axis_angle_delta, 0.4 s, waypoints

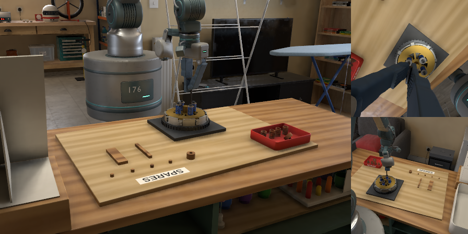R 521 26 160, -1 4 -100, -95 -31 0, 4. Base. Camera 1463 -563 431, -82 47 -32, 49 87 1

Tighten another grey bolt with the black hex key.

position: -0.6 0.2 -0.1; rotation: 0.00 0.00 -1.00 49.9; gripper: 0.0
base: 0.0 0.0 0.0
